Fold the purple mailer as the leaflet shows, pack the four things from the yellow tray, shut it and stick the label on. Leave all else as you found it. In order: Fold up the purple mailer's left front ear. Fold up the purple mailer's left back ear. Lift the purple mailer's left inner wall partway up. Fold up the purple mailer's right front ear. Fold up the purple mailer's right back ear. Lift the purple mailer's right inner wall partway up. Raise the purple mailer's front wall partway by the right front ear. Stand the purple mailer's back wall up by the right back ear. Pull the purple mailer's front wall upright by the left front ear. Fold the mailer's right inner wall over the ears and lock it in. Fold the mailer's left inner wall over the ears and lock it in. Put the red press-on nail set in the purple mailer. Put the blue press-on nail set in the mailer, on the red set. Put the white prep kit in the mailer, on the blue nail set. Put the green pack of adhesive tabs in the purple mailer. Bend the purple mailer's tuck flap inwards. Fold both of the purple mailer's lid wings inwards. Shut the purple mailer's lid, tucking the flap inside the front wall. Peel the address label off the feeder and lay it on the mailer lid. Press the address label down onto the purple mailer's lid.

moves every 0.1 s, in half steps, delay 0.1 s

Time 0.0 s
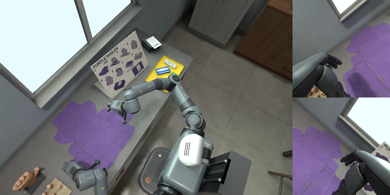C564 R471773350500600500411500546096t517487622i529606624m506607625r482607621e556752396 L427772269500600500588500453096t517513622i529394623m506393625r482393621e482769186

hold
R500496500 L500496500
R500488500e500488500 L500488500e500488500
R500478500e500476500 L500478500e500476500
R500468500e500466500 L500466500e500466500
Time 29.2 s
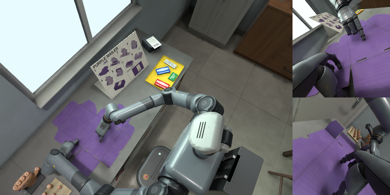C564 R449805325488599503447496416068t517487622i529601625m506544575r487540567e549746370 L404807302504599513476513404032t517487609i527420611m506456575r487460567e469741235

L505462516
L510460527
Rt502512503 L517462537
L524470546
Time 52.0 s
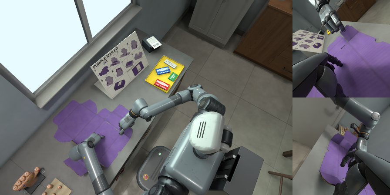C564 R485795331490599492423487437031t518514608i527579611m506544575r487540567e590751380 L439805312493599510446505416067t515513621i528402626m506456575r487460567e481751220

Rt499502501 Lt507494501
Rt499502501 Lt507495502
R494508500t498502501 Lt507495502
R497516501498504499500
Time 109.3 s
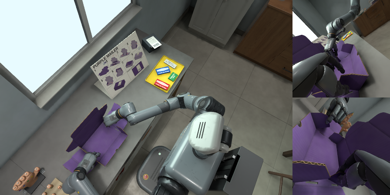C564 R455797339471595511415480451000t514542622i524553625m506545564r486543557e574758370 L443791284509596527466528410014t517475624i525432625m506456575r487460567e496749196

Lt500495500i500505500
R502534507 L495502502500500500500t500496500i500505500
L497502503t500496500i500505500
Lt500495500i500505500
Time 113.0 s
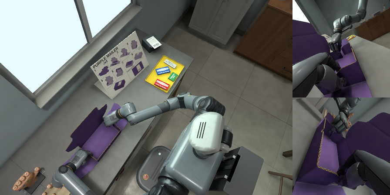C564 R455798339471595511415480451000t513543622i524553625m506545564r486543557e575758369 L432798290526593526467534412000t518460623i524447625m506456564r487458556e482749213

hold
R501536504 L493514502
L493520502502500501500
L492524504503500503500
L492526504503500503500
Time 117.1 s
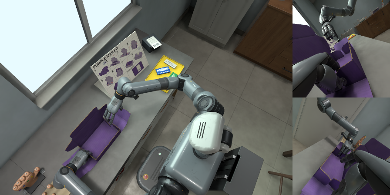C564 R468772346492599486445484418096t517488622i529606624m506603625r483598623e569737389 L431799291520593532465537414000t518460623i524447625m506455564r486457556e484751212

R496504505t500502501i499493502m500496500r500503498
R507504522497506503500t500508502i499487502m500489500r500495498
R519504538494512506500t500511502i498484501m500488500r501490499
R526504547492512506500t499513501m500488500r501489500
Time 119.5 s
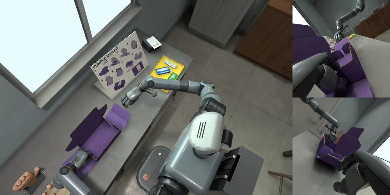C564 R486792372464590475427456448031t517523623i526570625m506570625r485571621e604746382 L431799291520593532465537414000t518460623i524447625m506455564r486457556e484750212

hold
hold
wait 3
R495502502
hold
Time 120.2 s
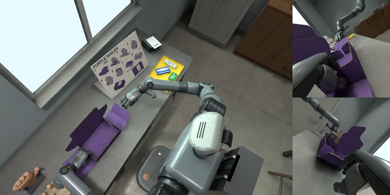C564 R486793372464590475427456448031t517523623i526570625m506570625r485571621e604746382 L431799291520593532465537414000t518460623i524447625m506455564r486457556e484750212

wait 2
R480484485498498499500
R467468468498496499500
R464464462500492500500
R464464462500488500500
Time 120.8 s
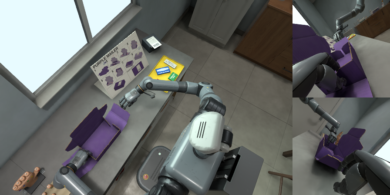C564 R482788367465590473428456447031t517523623i526570624m506570625r485571621e601746383 L431799291520593532465537414000t518460623i524447625m506455564r486457556e484750212

R459464459500484500500i500501500
R455468453498480499500
R452478450498480499500
R452488450497480501500
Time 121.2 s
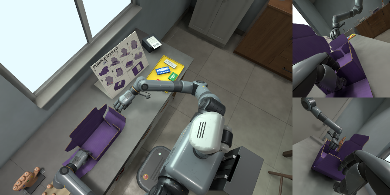C564 R475780357468590469435455438031t517523623i526571625m506570625r485571621e589746385 L431799291520593532465537414000t518460623i524447625m506455564r486457556e484750212

R453498450497482503500m500501500
R457508454495482502500
R460516461494482504500
R465522467494484504500
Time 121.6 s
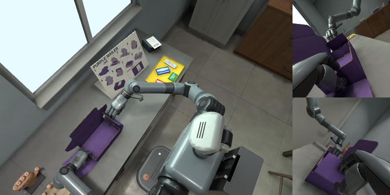C564 R466780346471588462446452431031t517523623i526570624m506571625r485571621e577748382 L431799291520593532465537414000t518460623i524447625m506455564r486457556e484750212

R473524474492490504500
R481526481492498504500
R487526489492500506500i500501501
R491526495492500504500
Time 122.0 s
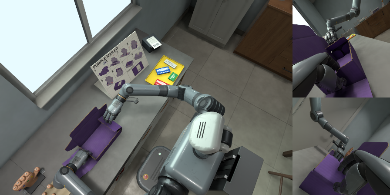C564 R462784341470584456452446430031t517523623i526570624m506571625r485571621e572751377 L431799291520593532465537414000t518460623i524447625m506455564r486457557e484750212

R491524497495502502500m500499500
R491526495497502501500
R491528489501500498500
R493526485504500495500t500502500e496498501
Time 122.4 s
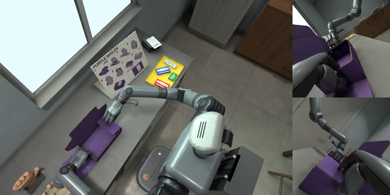C564 R461787339467582453454443432034t517521623i526571625m506573625r485571621e572753375 L431799291520593531465537414000t517460623i524447625m506455564r486457557e484750212

R493518489504500495500i500499499m500497499 L497528497
R496512494503500497500
Rt501503501m500496500
R494510498t501504500i500497500m500499500r500495500
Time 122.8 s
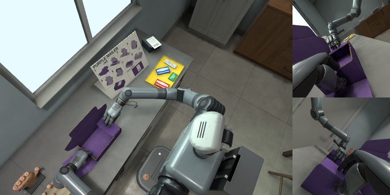C564 R461789338469584455453445431034t516521623i526570624m506572624r485571621e571752376 L431799291520593531465537414000t517460623i524447625m506455564r486457557e484750212

Rt502507499i500496500m500498500r501494500
R493514496504500495500
R494518494510500491500
R492520493512500489500i500497499
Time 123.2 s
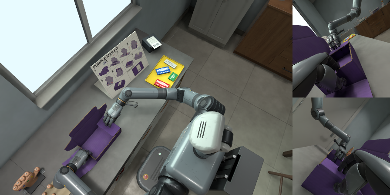C564 R461789338470585457452448430031t516522623i526569625m506572625r486566621e571751377 L431799291519593531465537414000t517460623i524447625m506455564r486457557e483750212

R492522491512500489500
R492522491512500489500
R492522491515500488500t501503500i500499500r500499500
R492524491515500486500m500501500
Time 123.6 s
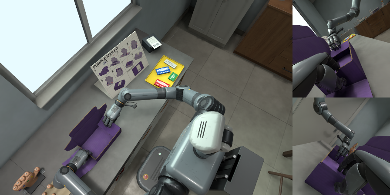C564 R461792337476591465449458425028t516524623i525567624m506570624r486566621e569749378 L431799291520593531465537414000t517460623i524447625m506455564r486457557e484750212

R492520493515500488500t500501500i500501500
R493520496515500488500t500501500 L498528499
R492520497515502488500t501500500
R492520497513502487500
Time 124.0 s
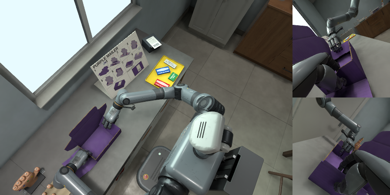C564 R461794336484596476446471421030t516523623i525568624m506571624r486565621e565747379 L431799291520593532465537414000t517460623i524447625m506455564r486457557e484750212

R492518497512500489500t500501500
R494518500512500489500t500503500
R496520501512500489500t500505499i500498500
R494520500514500490500
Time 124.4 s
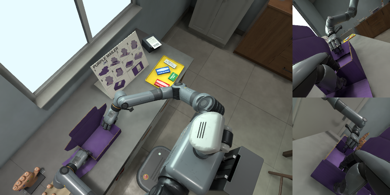C564 R460797336491598485445482419031t516522623i525568624m506571624r486566621e562745379 L431799291519593532465537414000t517460623i524447625m506455564r486457557e484750212

R494520500514502490500t501505499i500498500m500499499
R494518500512502489500t501503500m500499500
R494518500511500491500
R494516500509500492500t500502500
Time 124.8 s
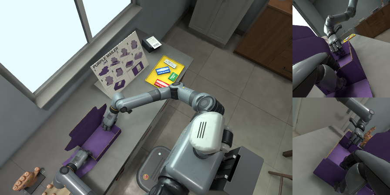C564 R460799336497600495444494418028t517524623i525567624m506570624r486566621e558744379 L431799291519593532465537414000t517460623i524447625m506455564r486457557e484750212

R494516500509502492500t500501500i500500501
Ri500501500
R495512502t500501500
R497510503501500498500m500501500
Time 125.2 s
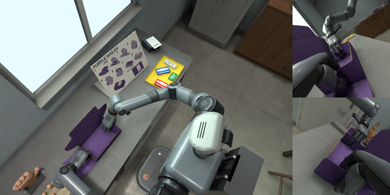C564 R460800336500600500443500418030t517522623i525568624m506570624r486566621e557744378 L431799291519593532465537414000t517460623i524447625m506455564r486457557e484750212

Rt500501500
Rt500503500i500499500
R497508508496502499500t501513498i500494499m500497499r500498500
R500506513493502502500t502523494i499489497m500494498r500497499
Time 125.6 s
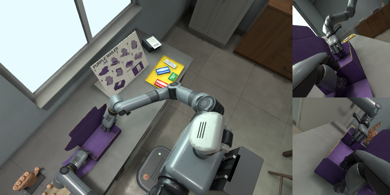C564 R460801335500600500444500417031t516522624i525568624m506571624r486566621e557744378 L431799291519593532465537414000t517460623i524447625m506455564r486457557e484750212

R501506515490500503500i499488497m500494498r500496499
R501504515489500507500t502521494i499486497m500494499r500495498
R500500513489502507500i499485496m500493499r501494498
R500500513489502507500t502518494i499483495m500492498r501493498
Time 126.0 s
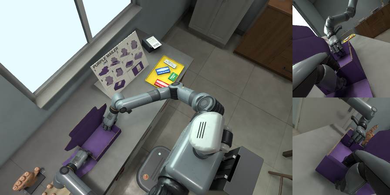C564 R461801337496600493444492418021t517530622i525568625m506568624r486567621e561745379 L431799291519593532465537414000t517460623i524447625m506455564r486457557e484750212

R501500515489502507500t502519494i498481494m500491497
R503500516492502506500t503519494m500491497r501492498
R502502513495502502500t503519494i498480494m500490497r501492497
hold
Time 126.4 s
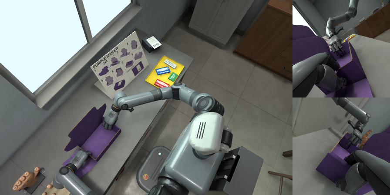C564 R462800338491599486444484419015t516535621i525566625m506567624r486566621e564746379 L431799291520593532465537414000t517459623i524447625m506455564r486457557e484750212

Rt503519493i498479492m500489496r501491497
Rt503520493i498478492m500489496
R497502509
Rt503521492i498477491m500488495
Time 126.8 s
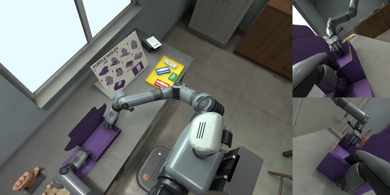C564 R462800338491599486444484419013t516536621i525565625m506566625r486565621e564746379 L431799291520593532465537414000t517459623i524447625m506455564r486457557e484750212

hold
hold
hold
R499500508492500504500
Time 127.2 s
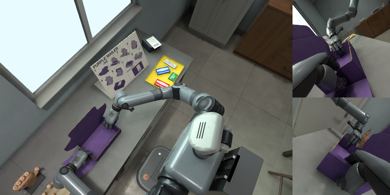C564 R462800338492599486444484419012t516537621i525565625m506565625r486565621e564746379 L431799291520593532465537414000t517459623i524447625m506455564r486457557e484750212

R499500510486500510500
R499502510483502511500
R499502510486502510500
R497500509491502508500
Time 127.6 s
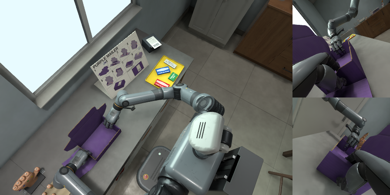C564 R462800339486596477446473420011t516537621i525565625m506565625r486565621e567748379 L431799291520593532465537414000t517459623i524447625m506455564r486457557e484750212

Rt503518494r501491497
hold
hold
Rt503511497i499482494m500491496r500495498
R496500507t502505499i499485495m500493497
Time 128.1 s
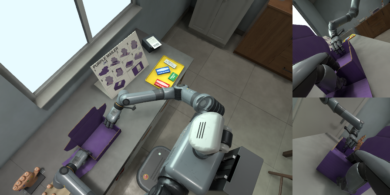C564 R462800339484596475446471421011t516537621i525565625m506565625r486566621e567748378 L431799291520593532465537414000t517459623i524447625m506455564r486457557e484750212

R494502504506502496500t502502500i499487496m500494497r500496499
R492506504517502489500t501501500i499489496m500495497r500495498e485484512
R493508502520502486500t501501500i499490497m500496498r500495498
R493510502522502486500t501501500i499492497
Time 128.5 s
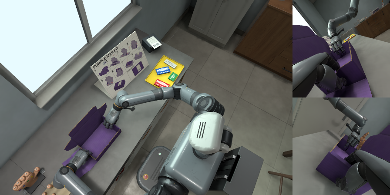C564 R462801338491598485444482419014t517534622i525564625m506564624r486564621e564746380 L431799291520593532465537414000t517460623i524447625m506455564r486457557e484751212

R491510501522500486500r500497499
R491514501522500486500t501501500i500494498m500498499r500498500
R492516504522502484500t500502500
R492518504520502486500
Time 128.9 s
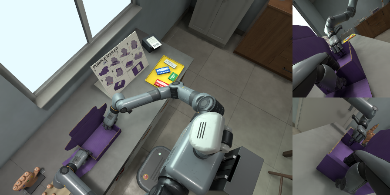C564 R461802338500600500443500418014t517531623i525562624m506563623r486562620e558743379 L431799292520593532465537414000t517459623i524447625m506455564r486457557e483750213

R492516504514500490500i500496499r500499500 L499526497
Rt500503499r500498500
Rt500503499 L499528497
hold
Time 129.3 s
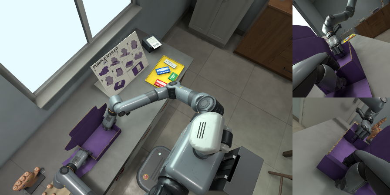C564 R461802338504600506444507418015t517530623i525562624m506563623r486561621e555742379 L431800291520593532465537414000t517459623i524446625m506455564r486457557e483750212

Rt500506499i500495499r500498499
R498512506501502498500t501516495i499489497m500496499r500496499
R497510508t502528489i499483494m500493498r500495498
Rt503529488i499482493m500493498
Rt503529488i499482493m500493498r500495498
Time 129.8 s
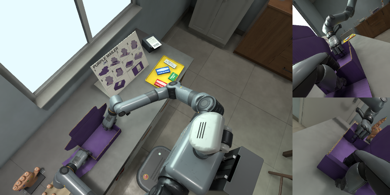C564 R461803338504600506443507418009t516534622i525559624m506560623r486560620e555742379 L431800291520593532465537414000t517459623i524446625m506455564r486457557e483750212

R496508505497500501500m500493497
R496506505492500504500i499482492
R497506508487500508500
R497504508483500511500
